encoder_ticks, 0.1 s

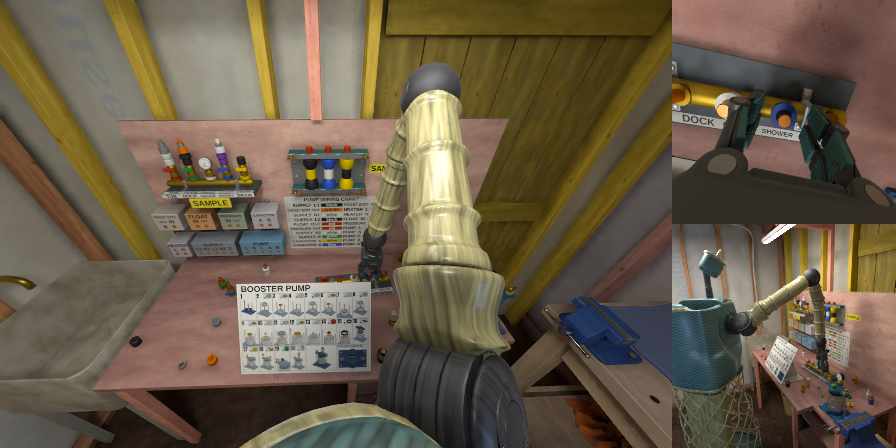R joints 143 45 -34 116 -73 -7 66, 437 -670 73, 7 -8 -99, -74 -68 1, 56. Torso joints 758. Base. Head -49 35. Camera 108 -68 823, 53 -62 -58, -76 -65 0
3670,2555,1664,3373,1220,1965,2800,56,758,0,0,2048,1488,2451

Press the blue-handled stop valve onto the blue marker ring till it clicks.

3695,2557,1657,3380,1226,1950,2788,56,758,0,0,2048,1488,2451
